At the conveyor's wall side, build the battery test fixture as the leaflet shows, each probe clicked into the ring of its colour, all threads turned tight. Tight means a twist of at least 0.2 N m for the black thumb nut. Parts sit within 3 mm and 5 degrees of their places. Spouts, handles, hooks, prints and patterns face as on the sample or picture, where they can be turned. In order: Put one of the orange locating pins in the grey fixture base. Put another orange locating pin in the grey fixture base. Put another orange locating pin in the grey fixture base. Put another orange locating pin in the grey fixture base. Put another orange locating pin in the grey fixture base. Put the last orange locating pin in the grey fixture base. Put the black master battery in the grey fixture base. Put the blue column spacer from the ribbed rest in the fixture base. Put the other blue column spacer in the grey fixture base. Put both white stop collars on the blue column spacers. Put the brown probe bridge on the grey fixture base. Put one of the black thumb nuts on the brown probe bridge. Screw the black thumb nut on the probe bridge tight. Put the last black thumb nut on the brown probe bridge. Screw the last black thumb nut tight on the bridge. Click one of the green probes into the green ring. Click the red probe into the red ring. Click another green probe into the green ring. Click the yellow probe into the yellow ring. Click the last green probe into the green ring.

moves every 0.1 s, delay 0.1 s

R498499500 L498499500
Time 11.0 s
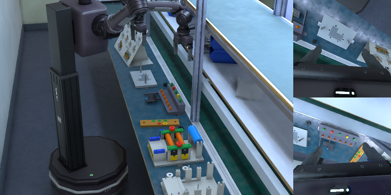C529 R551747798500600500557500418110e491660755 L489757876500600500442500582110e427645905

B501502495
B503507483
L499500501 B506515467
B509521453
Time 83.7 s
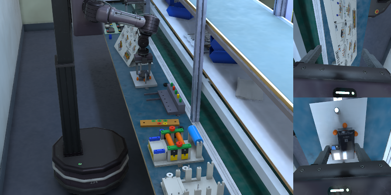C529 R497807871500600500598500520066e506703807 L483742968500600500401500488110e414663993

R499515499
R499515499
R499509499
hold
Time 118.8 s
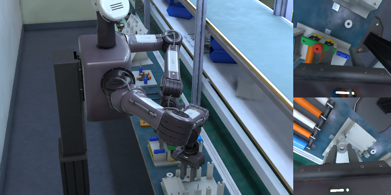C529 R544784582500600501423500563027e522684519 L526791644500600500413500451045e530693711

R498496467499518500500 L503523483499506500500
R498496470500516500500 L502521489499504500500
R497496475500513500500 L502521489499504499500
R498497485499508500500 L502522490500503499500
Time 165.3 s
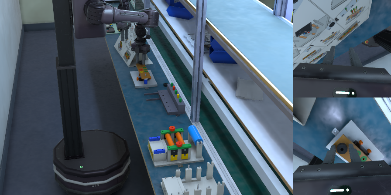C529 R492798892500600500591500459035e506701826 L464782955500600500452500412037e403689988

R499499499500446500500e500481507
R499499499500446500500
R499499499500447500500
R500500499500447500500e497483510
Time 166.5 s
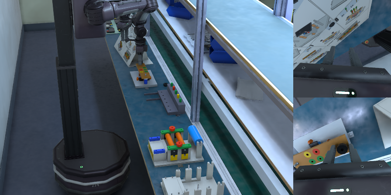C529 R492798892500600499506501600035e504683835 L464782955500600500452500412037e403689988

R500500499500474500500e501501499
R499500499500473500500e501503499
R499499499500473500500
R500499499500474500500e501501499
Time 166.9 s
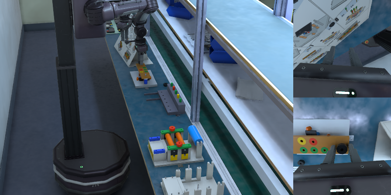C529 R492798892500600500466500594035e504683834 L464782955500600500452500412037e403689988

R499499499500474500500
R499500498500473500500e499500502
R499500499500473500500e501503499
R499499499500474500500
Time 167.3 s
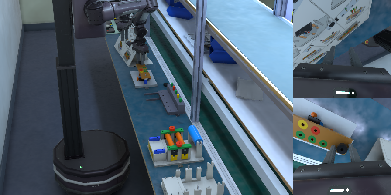C529 R492798892500600499431501573035e504683835 L464782955500600500452500412037e403689988

R500499499500474500500e501500499
R499499499500473500500e501502499
R499500499500473500500
R500500499500473500500e498497504
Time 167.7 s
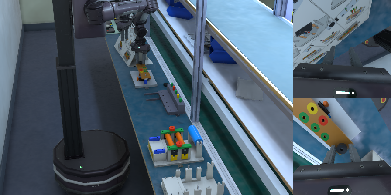C529 R492798892500600500408500540035e504683834 L464782955500600500452500412037e403689988

R500499499500472500500e500501500
R499499499500463500500e501501499
R499499499500452501500e501500499
R499500499500447501500e499500502
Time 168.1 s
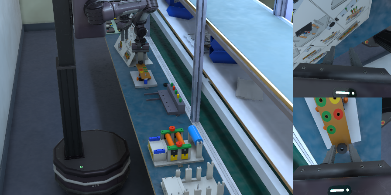C529 R492798892500600499401500488035e504683835 L464782955500600500452500412037e403689988

R499500499500447500500e501502499
R499499499501446500500e500502500
R499499499500446500490e500498501
R499499498500446500500
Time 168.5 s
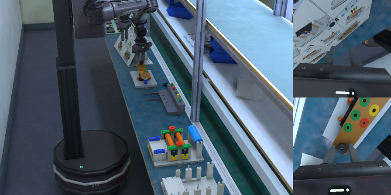C529 R492798892500600500440500420035e504683834 L464782955500600500452500412037e403689988

R499499499500450500500
R500499499500469500500
R499499499500493500500
R500500499500520500500
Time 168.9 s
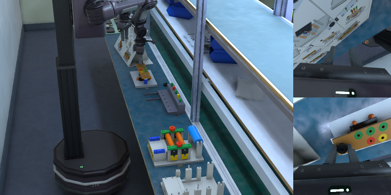C529 R492798892500600500494500400028e502678837 L464782955500600500452500412037e403689988

R500500499500541500500
R500500499500550500496
R500499499500552500500
R499499499500552500500
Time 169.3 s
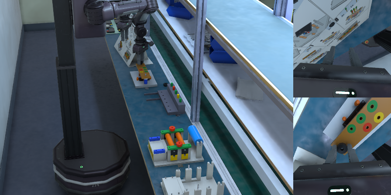C529 R492798892500600500439500421028e504684834 L464782955500600500452500412037e403689988

R499499499500551500500
R499499499500551500500
R499499498500551500500
R499499498500551500500
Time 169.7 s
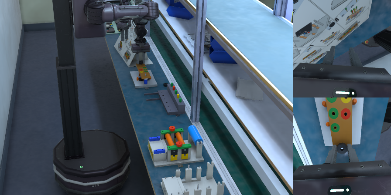C529 R492798892500600500401500488028e506692830 L464782955500600500452500412037e403689988

R499499498500551500500
R499499498500551500500
R499499498500551500500
R499499499500551500500
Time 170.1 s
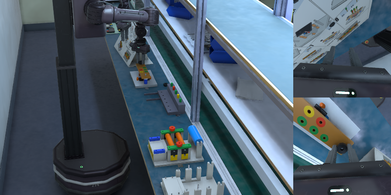C529 R492798892500600500421500561028e506699826 L464782955500600500452500412037e403689988

R499499499500551500500e499503502
R498499499500551500500e500497504
R498499499500551500500e500497503
R498499499500551500500e499501503
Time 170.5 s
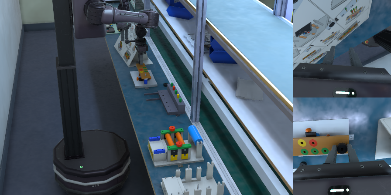C529 R492798892500600500486500599028e506702825 L464782955500600500452500412037e403689988

R498499499500551500500e499501503
R498499499500551500500e499502502
R498499499500551500500e499500503
R498499499500552500500e499499504
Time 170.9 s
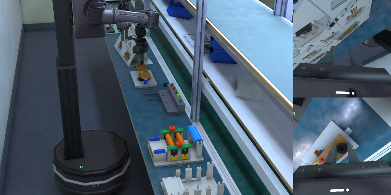C529 R492798892500600500560500580028e506702825 L464782955500600500452500412037e403689988

R499499499500551500500e499501503
R499499499500551500500e499501503
R499499499500552500500e499501503
R499499500500551500500e499501503
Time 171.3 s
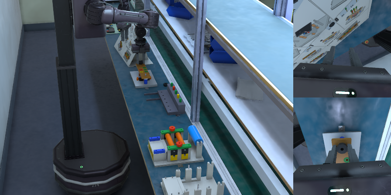C529 R492798892500600500599500515028e506702825 L464782955500600500452500412037e403689988

R499499500500551500500e499502502
R499499500500551500500e500497502
R499499500500551500500
R499499499500551500500e499508497
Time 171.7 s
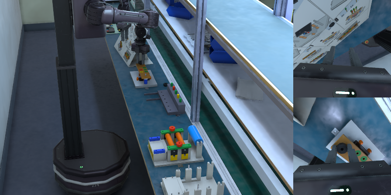C529 R492798892500600500581500442028e506702825 L464782954500600500452500412037e403689988

R499499499500548500500
R499498499500530500500
hold
hold
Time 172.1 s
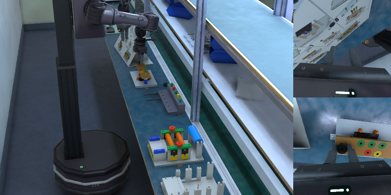C529 R492798892500600500538500408028e506706824 L464782955500600500452500412037e403689988

R500498499500500500500
R500498499500500500510
R500498499500500500508
hold
R499499499
R499500499500497500500
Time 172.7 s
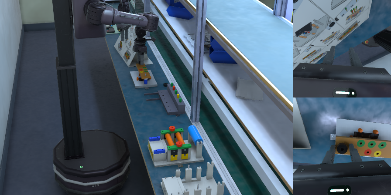C529 R492798892500600500538500407036e506706824 L464782955500600500452500412037e403689988

R499500499500479500500
R499499499500459500500
R499499498500450500500e502483505
R499499498500449500500
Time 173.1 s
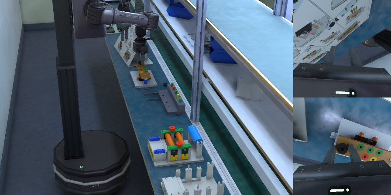C529 R492798892500600500565500424036e506704825 L464782955500600500452500412037e403689988

R499499499500449500500
R499500499500449500500
R500500499500449500500e499483509
R499499499500449500500
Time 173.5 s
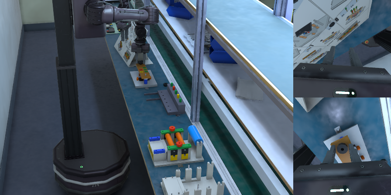C529 R492798892500600500600500492036e506697827 L464782955500600500452500412037e403689988

R499499499500449500500
R499499499500449500500e497483510
R499499499501449500500
R500499499500451500500e496482510
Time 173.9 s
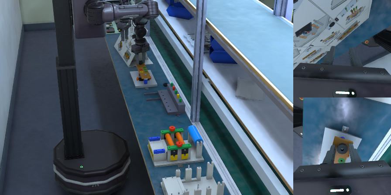C529 R492798892500600499577500564036e506689831 L464782955500600500452500412037e403689988

R499499499500460500500
R500499499500470500500
R499499499500474500500e499500502
R499499499500475500500
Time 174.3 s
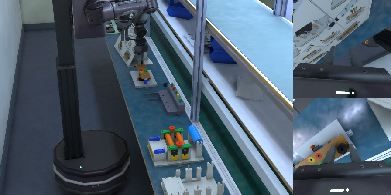C529 R492798892500600500526500597036e504683835 L464782955500600500452500412037e403689988

R500500498500475500500
R500500498500475500500e499499502
R499499499500475501500e502504497
R499499499500475500500
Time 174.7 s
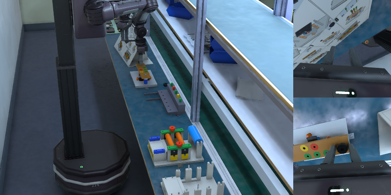C529 R492798892500600499487501599036e504682835 L464782955500600500452500412037e403689988

R499499499501475500500e500502500
R499499499501474500500
R499499499500474500500e499501502
R499500499500475500500e501505499
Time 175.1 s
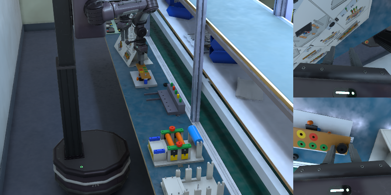C529 R492798892500600500450500587036e504683834 L464782955500600500452500412037e403689988

R499500499500475500500
R500500499500475500500
R499499499500475500500e499501502
R499499499500473500500e500503500
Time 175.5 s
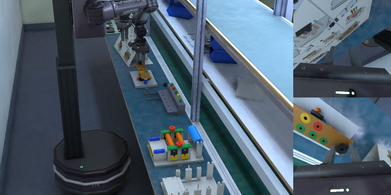C529 R492798892500600500421500561036e504682835 L464782955500600500452500412037e403689988

R500499499500464500500e501502499
R500499499500454500500e499500502
R499499499501450500500e500499500
R499500499500449500500e501501499
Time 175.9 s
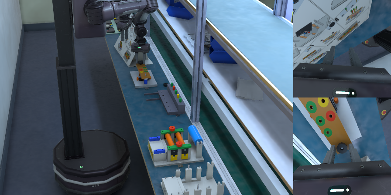C529 R492798892500600499401500511036e504683835 L464782955500600500452500412037e403689988

R499499499500449500500e501503499
R499500499500449500500e499501502
R500499499500449500500e499499502
R499499499500449500489e499499502
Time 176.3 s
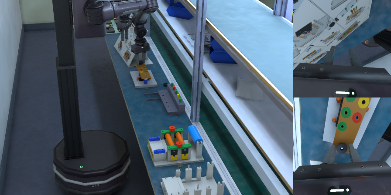C529 R492798892500600500421500438036e504683835 L464782955500600500452500412037e403689988

R499499499500449500500
R499500498500452500500
R499499499500470500500
R499499499500494500500
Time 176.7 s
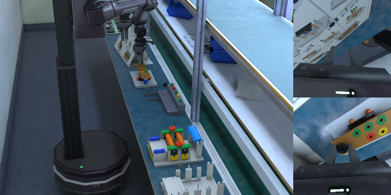C529 R492798892500600500486500401027e503679837 L464782955500600500452500412037e403689988

R499499499500521500500
R499499499500541500500
R499499499500550500500
R499499499500551500500
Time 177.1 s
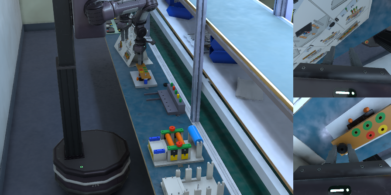C529 R492798892500600500463500407027e504682835 L464782955500600500452500412037e403689988

R499499499500551500500
R499499499500551500500
R499499499500551500500
R499499499500551500500
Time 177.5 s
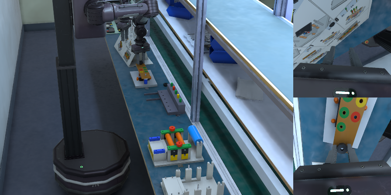C529 R492798892500600500408500460027e506690831 L464782955500600500452500412037e403689988

R499499499500551500500
R499499499500551500500
R499499499500551500500
R499499499500551500500
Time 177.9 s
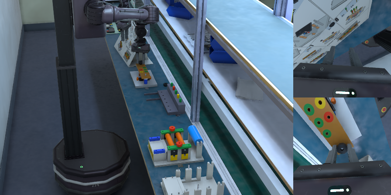C529 R492798892500600499407500536027e506698827 L464782955500600500452500412037e403689988

R499499499500551499500e499512495
R499499499500551499500e499504500
R499499499500551500500e500498501
R499499499500551500500e500498501
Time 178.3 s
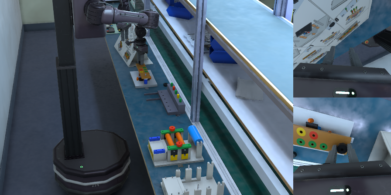C529 R492798892500600500459500591027e506703825 L464782955500600500452500412037e403689988

R499499499500551500500e499501503
R499499499500551500500e499502502
R499499499500551500500e499501503
R499499499500552500500e499501503
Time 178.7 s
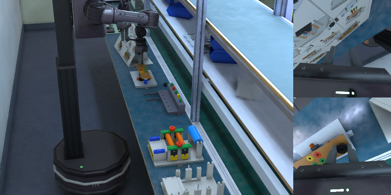C529 R492798892500600500534500594027e506703825 L464782955500600500452500412037e403689988

R499499499500551500500e499501503
R499499499500551500500e499502503
R499499499500551500500e500498502
R499499499500551500500e499501503
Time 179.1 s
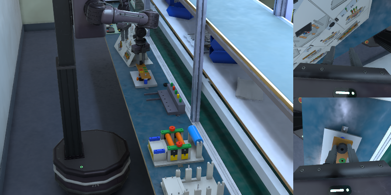C529 R492798892500600500590500543027e506703825 L464782955500600500452500412037e403689988

R499499499499551500500e499500503
R499499499500552500500e499502502
R499499499500551500500e500499501
R499499499500551500500
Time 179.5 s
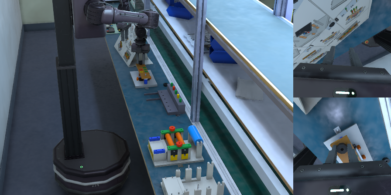C529 R492799892500600500594500467027e506703825 L464782955500600500452500412037e403689988

R499499499500551500500e498510499
R499499499500548500500
R499499499500530500500
R499499499500510500500
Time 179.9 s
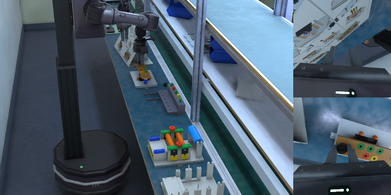C529 R492799892500600500546500411027e506706824 L464782955500600500452500412037e403689988

hold
hold
R499499499500500500509
hold
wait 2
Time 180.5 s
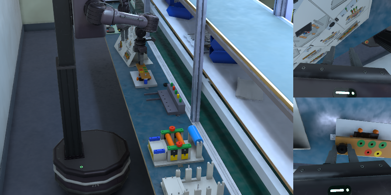C529 R492799892500600500537500407027e505707824 L464782955500600500452500412037e403689988

hold
hold
R500500498500488500500
R500500498500468500500
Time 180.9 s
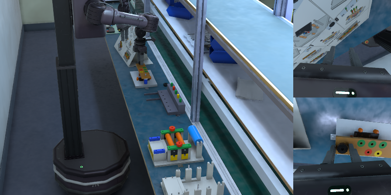C529 R492798892500600500540500408036e505707824 L464782955500600500452500412037e403689988

R499499499500454500500e502485506
R499499500500449500500
R499499500500449500500
R499499499501449500500e501482506
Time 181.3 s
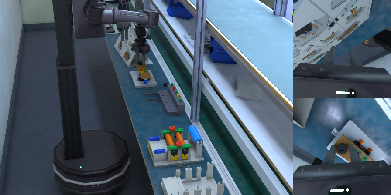C529 R492799892500600499589500454036e506702826 L464782955500600500452500412037e403689988

R499499498501449500500
R499499498500449500500
R499499499500449500500
R500499499500449500500e498483510
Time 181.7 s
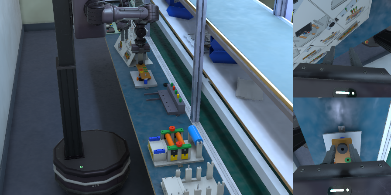C529 R492799892500600500595500530036e506695828 L464782955500600500452500412037e403689988

R500500499500449500500 Le501499500
R499499499500449500500
R500499499500455500500
R499500498500465500500
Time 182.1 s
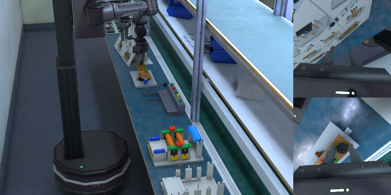C529 R492799892500600500548500588036e505687833 L464782955500600500452500412037e403689988

R499499499500472500500
R499499499500475500500e498498504
R500499499500475500500e501501499
R499499499501475500500
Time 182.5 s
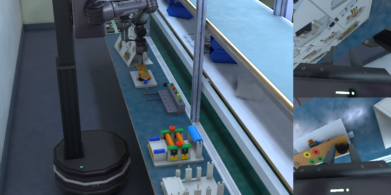C529 R492799892500600499506501600036e504683835 L464782955500600500452500412037e403689988

R499500499501475500500e500501500
R499499499500475500500e501502499
R499499499500475500500
R500499499500475500500e499500502
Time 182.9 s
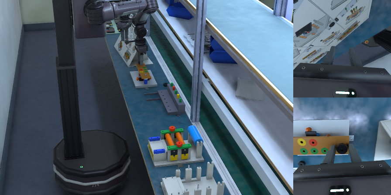C529 R492798892500600500468500595036e504684834 L464782955500600500452500412037e403689988

R499500499500475500500
R499500499500475500500e500499501
R499499499500474500500e501503499
R500499499500475500500
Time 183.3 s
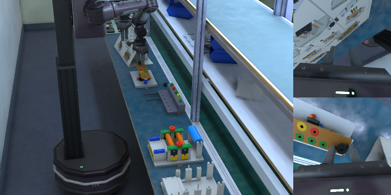C529 R492799892500600500435500576036e504683835 L464782955500600500452500412037e403689988

R500500499500475500500e501502499
R499499499501475500500e501504498
R499499499500469500500
R500499499500458500500e498498504
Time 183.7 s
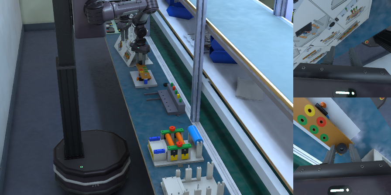C529 R492798892500600500410500544036e504684834 L464782955500600500452500412037e403689988

R499500499500452500500e501503499
R499499499500450500500e501501499
R499499499500449500500e499501502
R499500499500449500500e501501499
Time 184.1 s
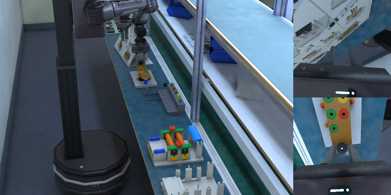C529 R492798892500600500404500474036e504683835 L464782955500600500452500412037e403689988

R499500499500449500500e501502499
R500499498500449500500e499499502
R500499498500449500489e499496502
R499499499500448500500e498496504
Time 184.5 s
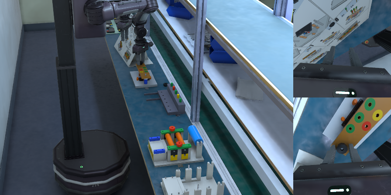C529 R492799892500600500450500414036e504683835 L464782955500600500452500412037e403689988

R499499499500460501500
R499499499500481500500
R499499499500507500500
R499499499500532500500
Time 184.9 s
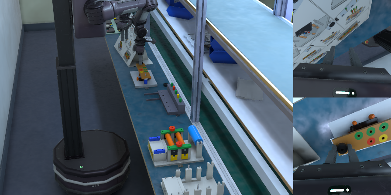C529 R492799892500600500492500400028e503681836 L464782955500600500452500412037e403689988

R499499499500547500496
R499500499500551500500
R499500499500551500500
R499500499500551500500
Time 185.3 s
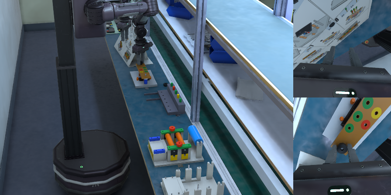C529 R492799892500600500430500428028e505687832 L464782955500600500452500412037e403689988

R499500499500551500500
R499500499500552500500
R499500499500552500500e500513497
R499500499500551500500
